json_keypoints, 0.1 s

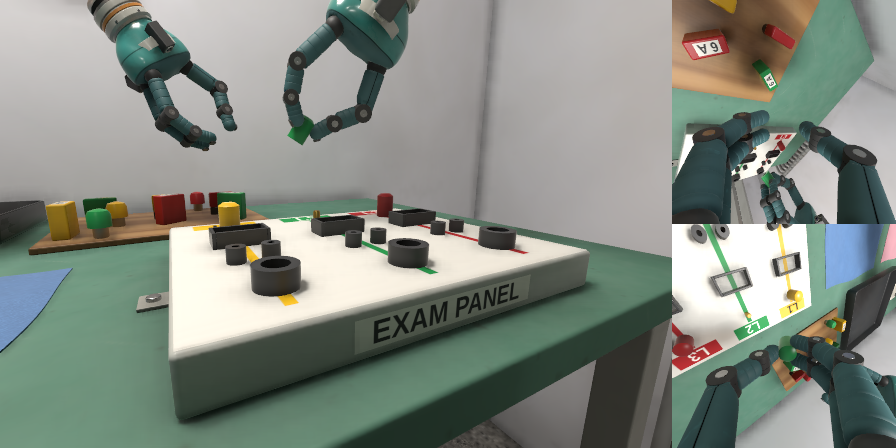R 526 140 143, -12 54 -83, -43 72 54, 10, tips 0 -13 146, 12 15 147, -12 14 147. L 592 308 144, 33 -50 -80, 83 -25 50, 32, tips 0 26 146, 12 -24 147, -12 -24 147. Base. Head 14 12. Camera 178 23 101, 95 24 -20, 25 -97 0
{"right": {"points": [540.7, 75.2, 243.1, 532.5, 129.4, 135.3, 519.5, 151.2, 151.5], "thumb": [0.0, -12.7, 145.5], "index": [11.5, 14.7, 146.5], "middle": [-11.5, 14.2, 146.5]}, "left": {"points": [552.5, 368.5, 239.9, 613.5, 301.5, 157.1, 570.0, 314.5, 131.1], "thumb": [0.0, 25.5, 145.8], "index": [11.5, -24.1, 146.6], "middle": [-11.5, -23.6, 146.6]}, "base": [0.0, 0.0, 0.000], "head": [0.249, 0.202]}

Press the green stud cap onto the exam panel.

{"right": {"points": [538.2, 83.6, 248.0, 529.2, 130.4, 137.4, 519.6, 145.4, 146.3], "thumb": [0.0, -2.5, 141.4], "index": [11.5, 6.0, 143.5], "middle": [-11.5, 4.5, 142.7]}, "left": {"points": [559.9, 359.7, 246.7, 618.8, 304.1, 154.2, 571.8, 315.6, 132.6], "thumb": [0.0, 25.6, 145.8], "index": [11.5, -24.5, 146.6], "middle": [-11.5, -23.7, 146.5]}, "head": [0.247, 0.202]}
